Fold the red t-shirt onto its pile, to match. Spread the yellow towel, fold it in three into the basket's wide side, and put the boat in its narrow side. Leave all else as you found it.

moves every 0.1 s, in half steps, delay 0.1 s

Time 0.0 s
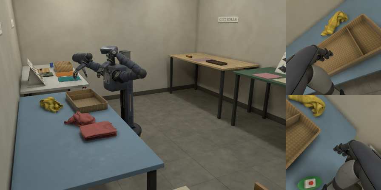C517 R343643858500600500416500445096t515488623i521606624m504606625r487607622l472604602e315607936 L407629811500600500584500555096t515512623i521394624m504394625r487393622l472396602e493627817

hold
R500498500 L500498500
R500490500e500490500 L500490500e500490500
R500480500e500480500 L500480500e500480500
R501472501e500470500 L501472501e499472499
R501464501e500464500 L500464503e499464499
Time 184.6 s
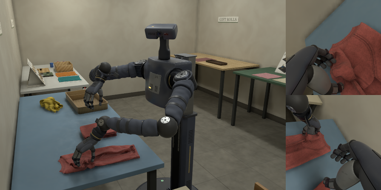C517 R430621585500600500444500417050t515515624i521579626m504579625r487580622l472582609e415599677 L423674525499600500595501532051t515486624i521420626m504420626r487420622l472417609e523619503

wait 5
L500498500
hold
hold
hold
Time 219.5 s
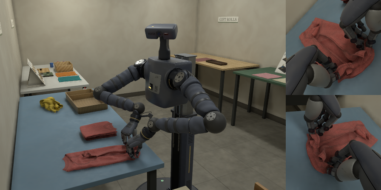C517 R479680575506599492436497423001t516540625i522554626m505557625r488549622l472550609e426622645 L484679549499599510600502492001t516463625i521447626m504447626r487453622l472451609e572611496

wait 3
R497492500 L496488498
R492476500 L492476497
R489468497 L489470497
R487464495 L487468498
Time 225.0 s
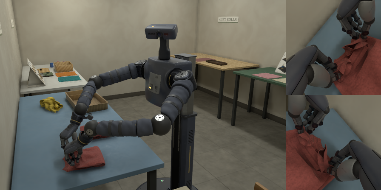C517 R399671550506599492436498423001t515540625i521555627m505556625r488548622l472550609e418605652 L412671522498600510600502492001t517463625i522447626m504447626r487453622l472451609e515617506

R497500500t505538480i498476489m500490496 L499500499t504462480i497524488m500512494r500499500
R496500498t503525488i499484493m499493497r499503500l500503500 L497500497t502473488i498515493m500507496r500496500l500497500
R497500497t500505497i500499498m499500500r500508500l501506500 L496500498t499493497i499500498m500497499r500490500l500491500
R496500498t500497499i499501498l500508500 L496500498t499500500i500497499m501496500r500492500
R496500498t499491500i498508499m500506501r500508499l500510500 L494500497t499507500i501491499m501491500r500491500l500490500
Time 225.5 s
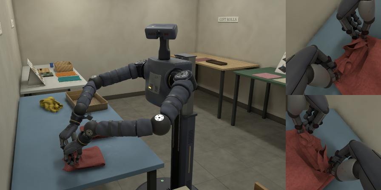C517 R399672550506599492436498423002t516540624i522556626m504557625r488553622l473554609e418605651 L411671522499600510600502492003t516462624i521444626m504445625r487447622l472446609e515617506

R496500496t499493500i499504499m500504500r500505500l500506500 L493500498t498505500i500496499m501495500l500495500
R496500496t499490500i500509499m500508500r500509500l500507500 L494500500t498510500i500490499m500491500r500491500l500492500
R497500497t500496500i500503500m500503500r500506500l500505500 L496500501t499504500i500497500m500497500r500495500l500495500
R496500498t500494500i500506500m500506500r500508500l500508500 L494500500t500506500i500495500m500495500r500492500l501492500
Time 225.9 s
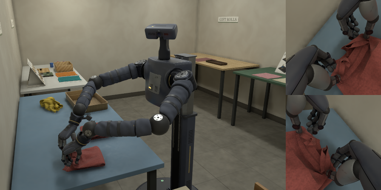C517 R397672549506599492436498423017t515531624i521563624m504563625r488562622l473563609e418605650 L410671521499600510600502492019t515470624i521436625m504436625r487438622l472437609e513617507

R494500497i500504501m500504500l500507500 L494500500m500497500
R494500497t500495500i500505500m500505500r500506500l500506500 L494500500t501505500i500495500m500495500r500494500l500494500
R497500497l500504500 L496500498i500497500
R497500497t500495500i500505500m500505500r500505500l500504500 L496500498t500505500i500495500m500495500r500495500l500495500
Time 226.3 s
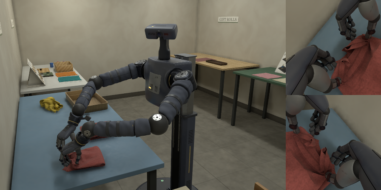C517 R396672549506599492436498423028t515526624i521568625m504568625r488569621l472571609e418605649 L408671521499600510600502492028t515474624i521432625m504432625r487431622l473429609e512617507

R496500496 L493500498
R489500494 L489500497
R483500494l500501500 L483500494
R479500492 L481500491
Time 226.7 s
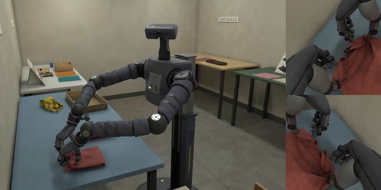C517 R395672547506599492436498423036t515522624i521572625m504572625r488573622l472574609e419605648 L407672521499599510600502492036t515478624i521428625m504428625r487427622l473425609e510617509

R479502492 L481500491
R482502492 L482500492
R482500492 L482502492
R481500491 L479502492
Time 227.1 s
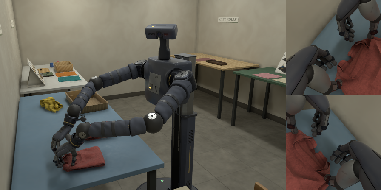C517 R390672546506599492436498423036t515522624i521573625m504573625r488573622l472574609e420606645 L402672518499600510600502492036t515478624i521428625m504428625r487427622l473425609e505616512

R479500492 L481500491
R479500492 L481498491
R479496492 L479496489
R480494493 L479494489
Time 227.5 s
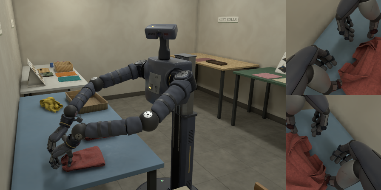C517 R386672544506599492436498423036t515522624i521573625m504573625r488573622l472575609e421606641 L398672516499599510600502492036t515478624i521428625m504428625r487427622l473425609e500615516

R479490495t500497500i500502500m500502500r500502500l500503500 L482492489t500502500i500498500m500498500r500498500l500498500
R484472501 L492474488
R493450507t500496500i500504500m500504500r500504500l500504500 L501452489t500504500i500496500m500496500r500497500l500496500
R497440511 L506440489t500504500r500497500
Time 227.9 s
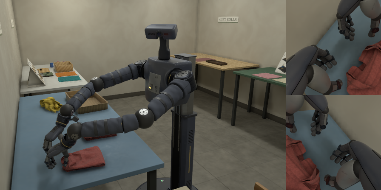C517 R382668543506599492436498423040t515519624i521574625m504574625r488575622l472577609e421603641 L395668514499600510600502492039t515480624i521426625m504426626r487425622l473424609e498612516

R498444510l500502500 L506444492
R498464507 L503466494l500499500
hold
hold
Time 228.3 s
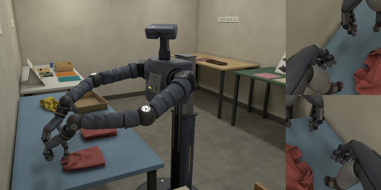C517 R381658545506599492436498423044t514517624i521577625m504577625r488577622l472579609e419599644 L396658512498600510600502492045t515483624i521424625m504423626r487423622l473421609e499609514

hold
hold
hold
R520478522503498503500t501498500i500501500m500501500r500501500l500501500 L528476501496504498500i500499500m500499500r500499500l500499500e533486470
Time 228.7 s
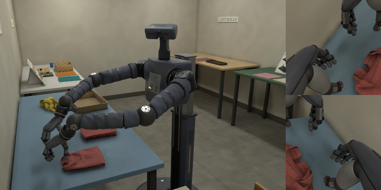C517 R381658545506599492436498423044t514517624i521577625m504577625r488577622l472579609e419599643 L396658512498600510600502492045t515483624i521424625m504423626r487423622l473421609e499609514

R539456543507494505500i500502500m500502500r500502500l500502500 L558454501493506498500t500502500i500498500m500498500r500498500l500498500
R548444553507492505500 L574444501492508500500
R553444552507492505500t500498500i500502500m500502500r500502500l500502500 L575446502492510500500i500498500m500498500r500498500l500498500
R547446552508492506500 L571446501493510498500
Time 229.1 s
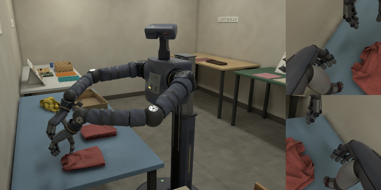C517 R389649554503600496440499420048t515516624i521578625m504579625r488579622l472581609e415591656 L408649512499600504599501487048t515485624i521422625m504422626r487421622l473419609e513605503

R547450552507492505500 L569450502493508498500
R556462552504494502500 L573462509496504498500
R567474553503494500500 L578474518
R573480550 L580480522
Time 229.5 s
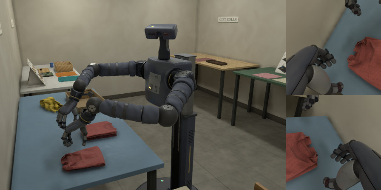C517 R401640565500600500444500417050t515515624i521579625m504580625r488580622l472582609e413585668 L424640514500600500598500483049t515485624i521421625m504421626r487420622l473418609e527603496

R573482550500496500500 L577482522e568486479
R570484550 L577484522
R570484550501496499500 L575484523
R573482550 L577484522
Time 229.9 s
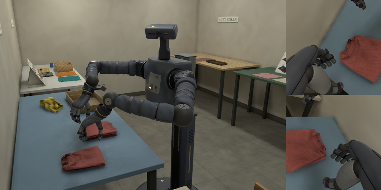C517 R416636576499600500446499416050t515515624i521579625m504580625r488580622l472582609e414583678 L441636518500600500598500483049t515485624i521421625m504421626r487420622l473418609e542600492

R567484547 L573482521
R540490529500498500500 L545490513
hold
hold
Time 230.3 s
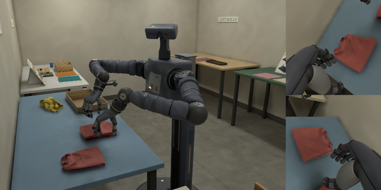C517 R428633584499600500447499415050t515515624i521579625m504580625r488580622l472582609e414582682 L453633522500600500598500483049t515485624i521421625m504421626r487420622l473418609e551598491

R497502497
hold
L503498500
R501498501 L503498500
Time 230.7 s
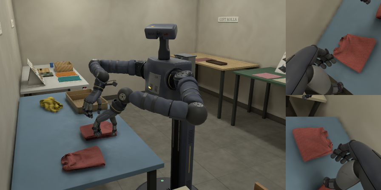C517 R428634584500600500447500415050t515515624i521579625m504580625r488580622l472582609e414582682 L453634522500600500598500482049t515485624i521421625m504421626r487420622l473418609e551598491

L503498500
hold
hold
hold
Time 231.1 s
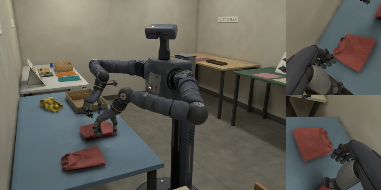C517 R428634584500600500447500415050t515515624i521579625m504580625r488580622l472582609e414582682 L453633522500600500598500482049t515485624i521421625m504421626r487420622l473418609e551598491

R504526483497508497500i500499500m500499500l500499500 L492526510503494500500
R506552468494514497500t500501500r500499500 L484552518506488503500i500501500m500501500r500501500l500501500
R506564462494516497500 L481564520506486503500
R506564462493518495500l500499500 L482564519507486502500t501499500
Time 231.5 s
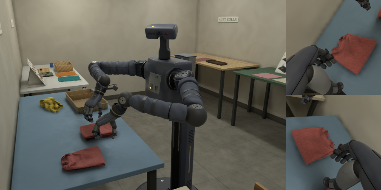C517 R429643579502600497440499420049t515515624i521579625m504579625r488579622l472581609e414588676 L450642525499600503599501490049t515485624i521421625m504421626r487421622l473419609e549602492

R507562464493518495500i500499500m500499500 L485562522507486502500
R509560465494516497500r500499500 L485562522506486503500m500501500r500501500l500501500e490526507
R509560465493516498500t500505500i500497500m500498500 L483562523506486503500t500495500i500503500m500502500
R507560464493516498500t500500501i500500501m501500500 L483560520506488503500t500499500i500501500m500501500
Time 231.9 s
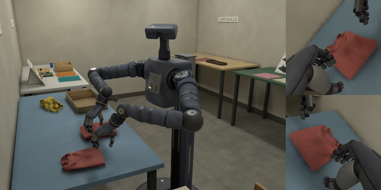C517 R430656570504600492430497428047t515516624i521578625m504578625r488578622l472580609e414598667 L447656530497600508600503500047t515484624i521422625m504422626r487422622l472420609e546609493

R506558471496510498500t500500501i500499500 L485558519504492502500
R504552480499504499500t500499500 L487552515
R505550485 L489550515
R504548486i500501500m499499500 L491548514
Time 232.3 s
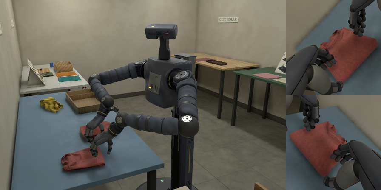C517 R432668565505599490427497432046t515517624i521576625m505578625r488578622l472580609e417606661 L443668534496599510600504504046t515483624i521423625m504423626r487422622l472420609e543616496

R502538490i500501500 L495538507
R500528497 L499528501
R500522500 L500522500
R501522501 L501522501
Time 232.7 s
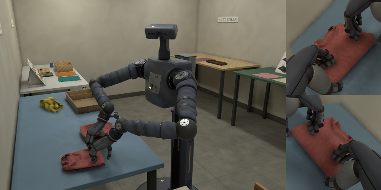C517 R432675564505599490427497432045t515517624i521577625m504577625r488578622l472580609e418610659 L443675535496599510600504504046t515483624i521423625m504423626r487422622l472420609e542619498

R500522500 L500522500
R500520500 L500520500
R500512500 L500512500
Rm500501500
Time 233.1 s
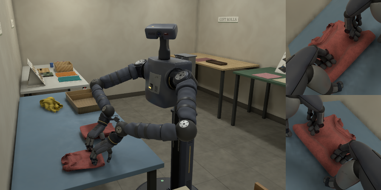C517 R432679563504599490427496432045t515517624i521577625m504577625r488578621l472580609e419612659 L443679535495599510600504504045t515483624i521423625m504423625r487422622l472420609e542621498

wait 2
Rm501501501
Ri500499500r500499500 Lm499500500r500501500
Rt500505500i500495500m500496500r500495500l500496500 Lt500496500i500504500m500505500r500505500l500505500
hold
Ri500495500m500495500r500495500l500496500 Lt500496500i500505500m500505500r500505500l500505500
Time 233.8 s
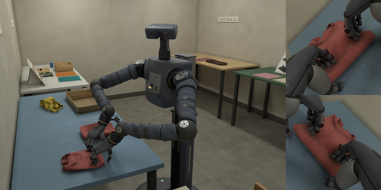C517 R432679563504599490427496432042t515519624i521575625m504575625r488575622l472578609e419613659 L443679535495599510600505504042t515482624i521425625m504425625r487424622l472422609e542621498

R501504501t500504500i500495500m500496500r500495500l500496500 Lt500496500i500504500m500505500r500505500l500505500
Rt500503500i500495500m500496501r500495500l500496500 Lt500496500i500504500m500505500r500505500l500505500
Rt500503500i500495500m500496500r500495500l500495500 Lt500496500i500504500r500505500l500505500
Rt500504500i500495500m500496500r500495500l501495500 Lt500496500i500504500m500505500r500505500l500505500
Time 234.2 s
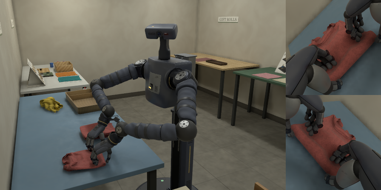C517 R432679563504599490427496432032t515523624i521569625m504571625r488569622l472573609e419613659 L443679535495599510600505504032t515477624i521429625m504430625r487430622l472429609e542621498

Ri500495500m500495500r500495500l501495500 Lt500496500i500504500r500505500l500505500
Rt500504500i500495500r500495500l500495500 Lt500496500i500504500m500505500r500505500l500505500
Rt499504500i500494500m500496501r500495500l500495500 Lt500496500i500505500m500505500r500505500l500505500
Rt499504500i500494500m500496500r500495500l500495500 Lt500495500i500505500r500505500l500505500
